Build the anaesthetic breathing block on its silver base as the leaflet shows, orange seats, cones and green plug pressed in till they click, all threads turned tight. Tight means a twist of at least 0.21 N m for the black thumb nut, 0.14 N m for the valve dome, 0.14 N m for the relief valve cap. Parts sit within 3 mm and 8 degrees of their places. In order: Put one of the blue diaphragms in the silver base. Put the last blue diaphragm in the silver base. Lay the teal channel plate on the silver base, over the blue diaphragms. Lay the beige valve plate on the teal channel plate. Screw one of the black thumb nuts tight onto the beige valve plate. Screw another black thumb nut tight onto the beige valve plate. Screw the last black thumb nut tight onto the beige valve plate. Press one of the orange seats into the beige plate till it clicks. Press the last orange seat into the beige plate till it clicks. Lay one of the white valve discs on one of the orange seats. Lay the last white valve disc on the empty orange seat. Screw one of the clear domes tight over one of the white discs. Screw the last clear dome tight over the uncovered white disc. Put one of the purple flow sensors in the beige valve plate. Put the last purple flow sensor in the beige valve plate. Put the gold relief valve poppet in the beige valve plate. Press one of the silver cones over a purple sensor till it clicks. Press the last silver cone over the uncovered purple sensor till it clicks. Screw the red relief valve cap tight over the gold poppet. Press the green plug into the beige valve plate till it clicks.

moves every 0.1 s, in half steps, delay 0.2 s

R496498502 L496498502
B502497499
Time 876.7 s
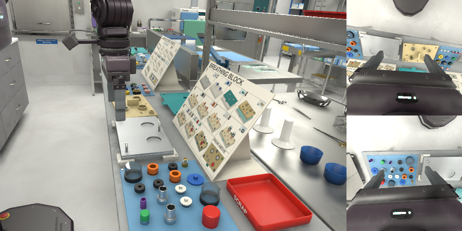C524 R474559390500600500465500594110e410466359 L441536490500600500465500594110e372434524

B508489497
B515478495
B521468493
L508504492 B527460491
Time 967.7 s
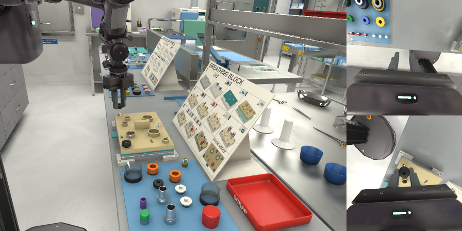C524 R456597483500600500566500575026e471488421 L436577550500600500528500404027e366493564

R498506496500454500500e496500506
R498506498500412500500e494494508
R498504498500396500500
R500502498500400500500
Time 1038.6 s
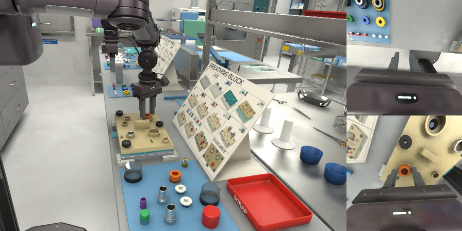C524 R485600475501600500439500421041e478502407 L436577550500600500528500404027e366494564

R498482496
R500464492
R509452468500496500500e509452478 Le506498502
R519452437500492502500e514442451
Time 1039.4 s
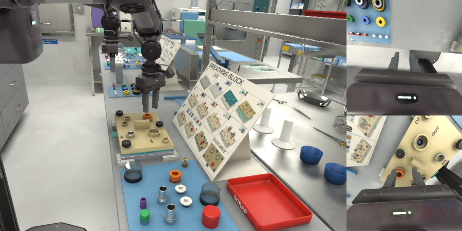C524 R489590463501600500443500418041e482492395 L436577550500600500528500404027e366493564

R539514388500486500500e496490416
R539514388500486500500
R537514386500486500500
R539514386500486500500
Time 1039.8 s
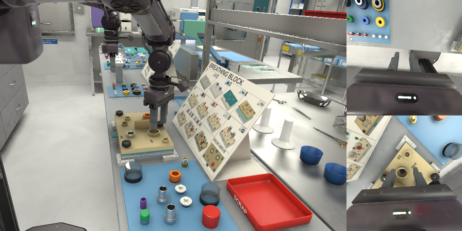C524 R499593438500600500453501412047e482490374 L436577550500600500528500404027e366493564

R539514386500486500500
R537518390498486500500e480496445
R528532419500490500500e487510467
R520544447500494500500e495532484
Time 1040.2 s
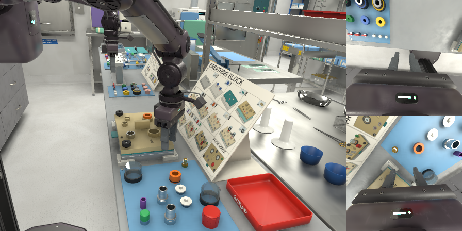C524 R508597413500600500463501407047e478490356 L436577550500600500528500404027e366493564

R507540474e500536496
R502528492e504520506
R496514498e504508506
R498502500e504504504
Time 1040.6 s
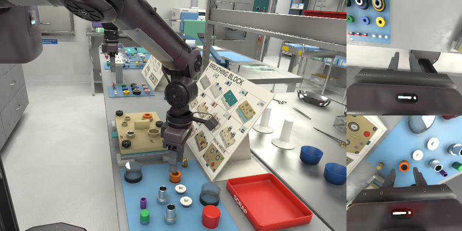C524 R513605400500600500468500405047e476494350 L436577550500600500528500404027e366493564

hold
hold
R498510498
R498522498
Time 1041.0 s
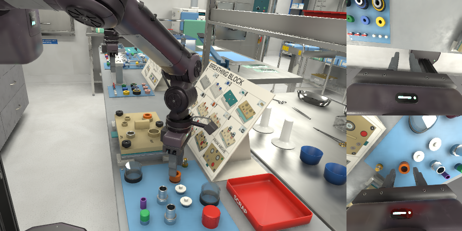C524 R512607400500600500468500405047e476495350 L436577550500600500528500404027e366493564

R498524498
R498520498
R498510500
hold
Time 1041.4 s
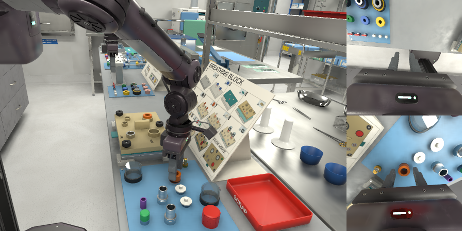C524 R512611400500600500468500405047e477497351 L436577550500600500528500404027e366493564

hold
R498498498500500500460
R498500498500500500460
R498500498500500500460
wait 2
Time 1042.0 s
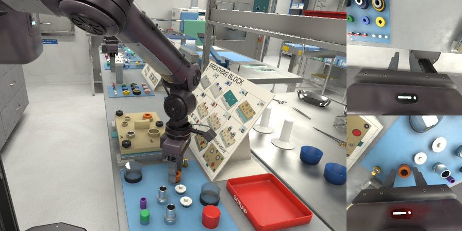C524 R512612401500600500468500405047e477498352 L436577550500600500528500404027e366493564

R498498498500500500464
hold
hold
hold
hold
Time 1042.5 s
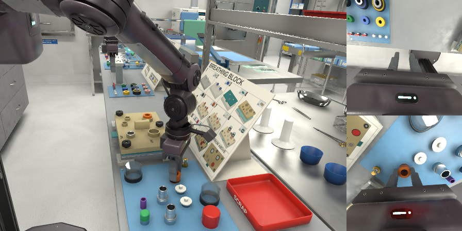C524 R512612400500600500468500405032e477498352 L436577550500600500528500404027e366493564

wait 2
R500484498
R500466498
R498440500
R494420506500494500500
R483426533500474500500
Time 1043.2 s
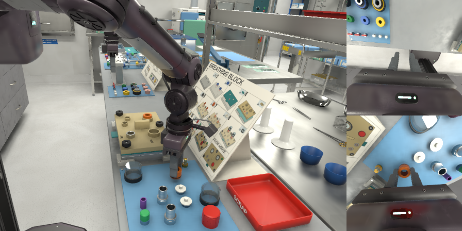C524 R512607400500600500468500405032e476496351 L436577550500600500528500404027e366493564

R469448563500450500500e514466537
R462472586500434500500e523472563
R460486596500428500500
R456492600500426500500
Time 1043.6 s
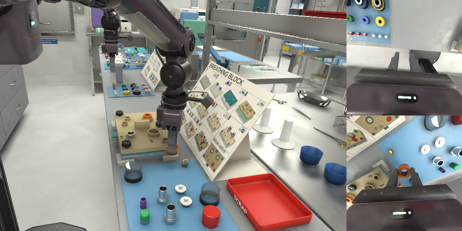C524 R508593410500600500494500400032e476488352 L436577549500600500528500404027e366493564

R456492598500426500500
R458492592500428500500
R462492582502434500500
R469498563502450500500
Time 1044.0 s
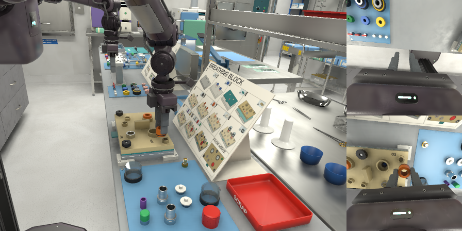C524 R499592433500600500550500413032e481485368 L436577550500600500528500404027e366493564

R480506545502466500500
R489514523500482500500 L500498496
R496516504500494500500
R500510496
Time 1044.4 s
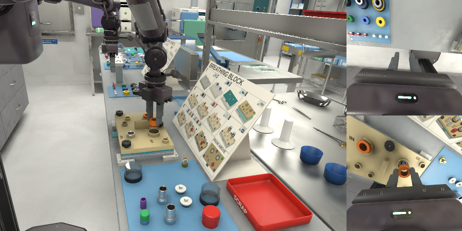C524 R493592446500600500576500435032e482484382 L436577550500600500528500404027e366493564

hold
hold
hold
R498508498
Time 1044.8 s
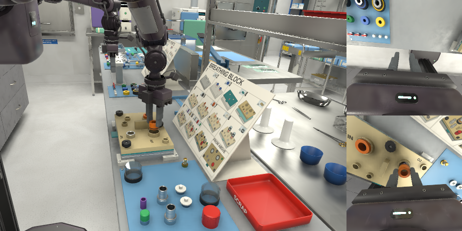C524 R493594446500600500577500436032e482486383 L436577550500600500528500404027e366493564

R500518498
R500516498e501506512
R498508498500508500500
R498502498500542500500
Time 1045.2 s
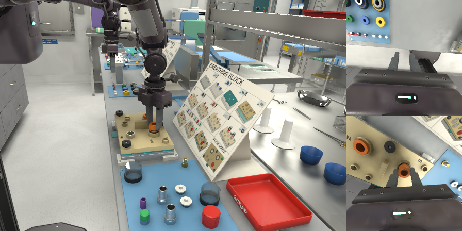C524 R493597446500600500577500436032e483487384 L436577550500600500528500404027e366493564

R498502496500580500500
R500500496500596500500
R498500496500598500500
R498500496500600500500e502524492
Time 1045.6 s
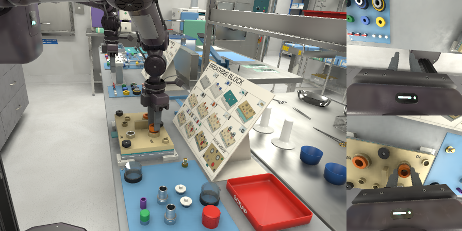C524 R493598446500600500544500410032e483490383 L436577550500600500528500404027e366493564

R498500498500600500500
R498500498500598500500
R498500498500592500500
R498500496500556500500
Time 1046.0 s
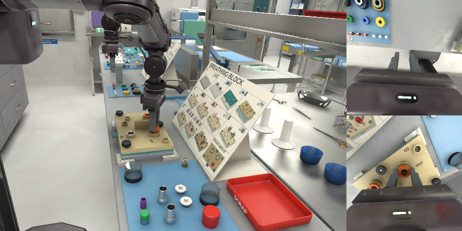C524 R493598446500600500470500405032e483496381 L436577550500600500528500404027e366493564

R500498496500518498500
R498498498
R498498498500500500500
R498500498
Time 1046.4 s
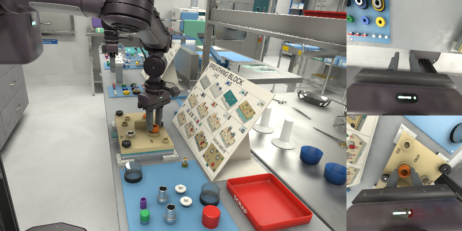C524 R493598446500600500439500421032e483500379 L436577550500600500528500404027e366493564

R498506498
R498514498
R498516498
R498516496
R498518494
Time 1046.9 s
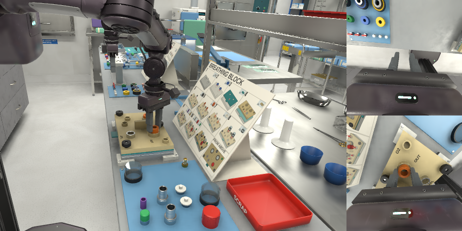C524 R493600446500600500439500421032e483501379 L436577550500600500528500404027e366493564

R498524494
hold
hold
R498516494
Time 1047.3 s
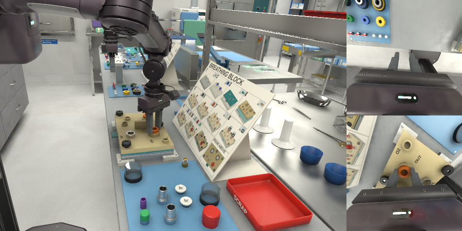C524 R493601446500600500439500421032e483501380 L436577550501600500528500404027e366493564

R498508496
R498500496e500494502
R498494498
R498492498
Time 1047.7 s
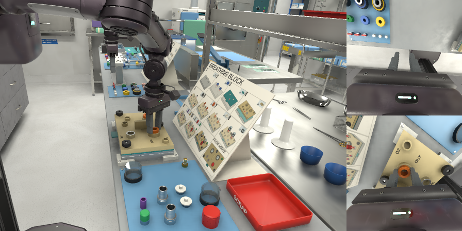C524 R493601446500600500439500421032e483501380 L436577550500600500528500404027e366493564

hold
hold
hold
R500486496500498500500
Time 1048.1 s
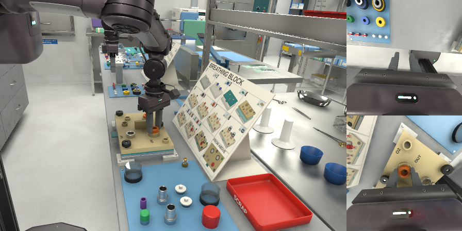C524 R493600447500600500439500421032e483500380 L436577550500600500528500404027e366493564

R500474496500494500500
R498476498500480500500
R498484498500462500500
R498492498500442500500
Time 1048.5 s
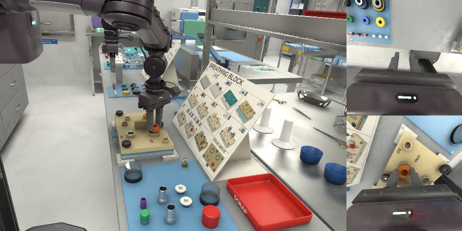C524 R494597446500600500441500419032e483499379 L436577550500600500528500404027e366493564

R498496498500426500500
R498496498500418500500e501474512
R498496498500416500500
R498498496500414500500
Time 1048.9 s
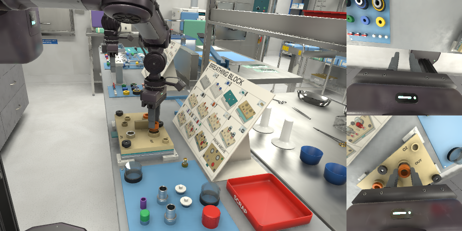C524 R493595446500600500479500402032e483495380 L436577550500600500528500404027e366493564

R498498496502416500500
R500496498502422500500
R500496498500430500500
R498498498500448500500
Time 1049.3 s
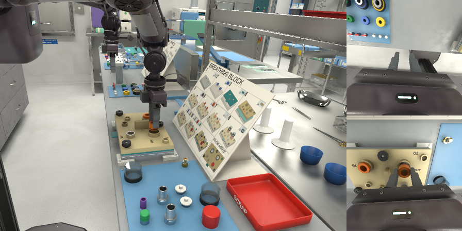C524 R493595446500600500544500410032e483490382 L436577550500600500528500404027e366493564

R498498498500468500500e498490510
R498498496500484500500
hold
hold
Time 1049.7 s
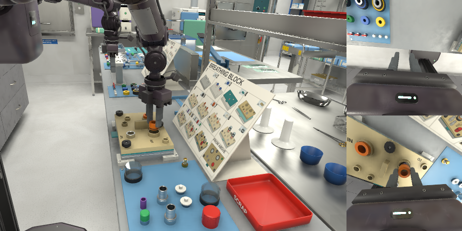C524 R493595447500600500576500435032e483486383 L436577550500600500528500404027e366493564

hold
R500508498
R500516498
R498514498
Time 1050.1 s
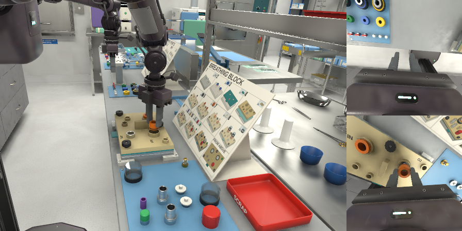C524 R493595446500600500577500436032e482486383 L436577550500600500528500404027e366493564

R498508498500508500500
R500504498500542500500
R500502498500580500500
R498500496500596500500e502524492
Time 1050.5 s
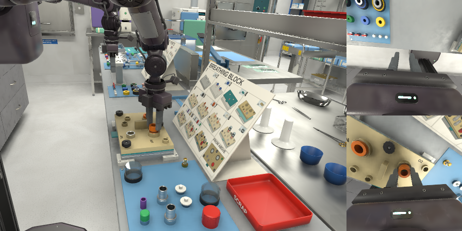C524 R493598447500600500572500431032e483488384 L436577550500600500528500404027e366493564

R498500496500598498500
R498500498500598498500
R498500496500600500500
R498500496500600500500
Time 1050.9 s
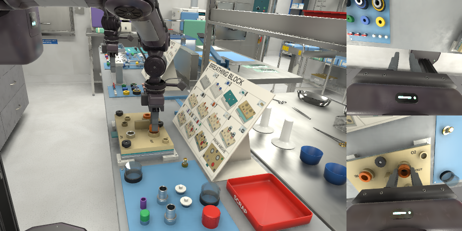C524 R493598446500600500508500400032e483493382 L436577550500600500528500404027e366494564

R500500498500592500500e500522500
R498500498500556500500
R498498498500518500500
hold
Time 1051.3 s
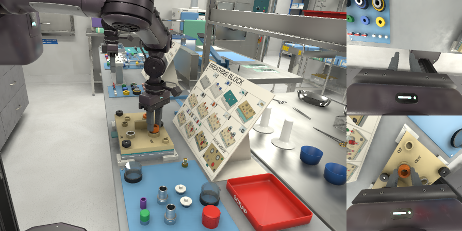C524 R494598446500600500442500419032e483499379 L436577550500600500528500404027e366494564

hold
R498504498
R498508498
R498510498
R498510498500500500510
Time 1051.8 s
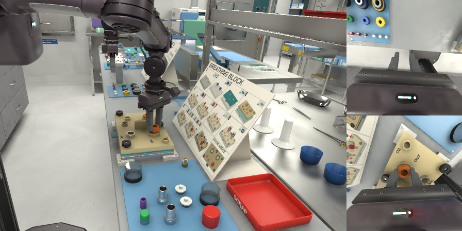C524 R493599446500600500439500421032e483500380 L436577550500600500528500404027e366494564

R498506498500500500509
R500500496
hold
hold
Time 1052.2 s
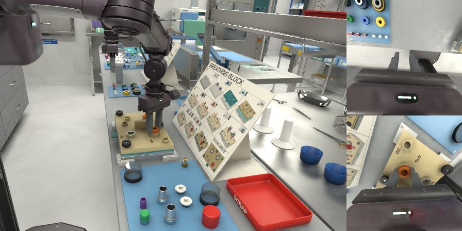C524 R493601447500600500439500421034e483501380 L436577550500600500528500404027e366494564

R498498498
R498496498500500500460
hold
hold
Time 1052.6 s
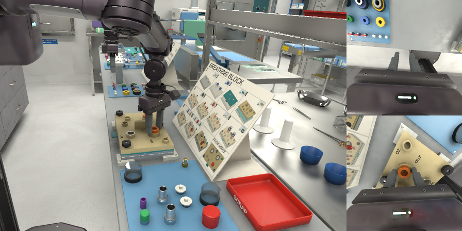C524 R494601446500600500439500421041e483501380 L436577550500600500528500404027e366494564

hold
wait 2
R498506496
R498512496
R498518494
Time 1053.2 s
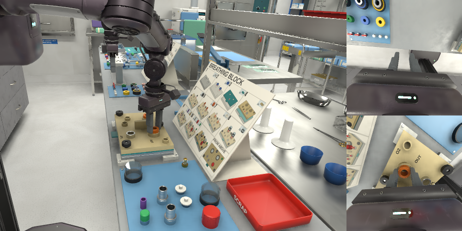C524 R494601446500600500439499421032e483501380 L436577550500600500528500404027e366494564

R498524494
R498524494500500500500
hold
hold
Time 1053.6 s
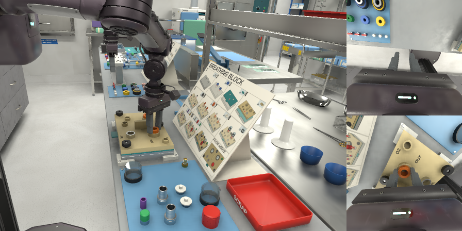C524 R494601446500600500439500421032e483502380 L436577550501600500528500404027e366494564

hold
R498516494
R498508494
R498502496
R498494496
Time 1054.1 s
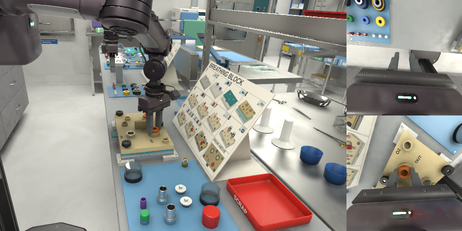C524 R494601446500600500439500421031e483502380 L436577550500600500528500404027e366494564

hold
R498494498
hold
hold
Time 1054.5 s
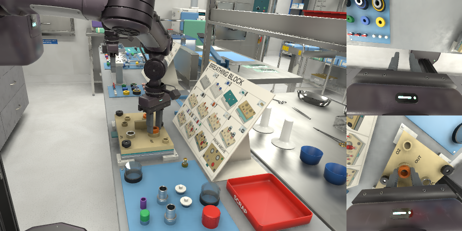C524 R494600446500600500439500421031e483501380 L436577550500600500528500404027e366494564

R498486498
R498476498500494500500
R498478498500478500500
R498484498500462500500
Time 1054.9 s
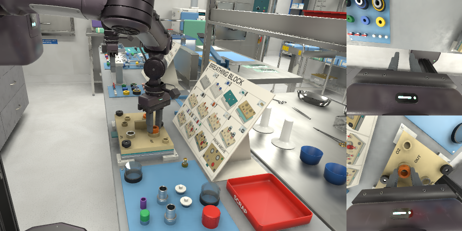C524 R494599446500600500439500421031e483500379 L436577550500600500528500404027e366494564

R500490498500442500500e500480510
R498496498500426500500e501478512
R498498498502418500500
R498498496502416500500
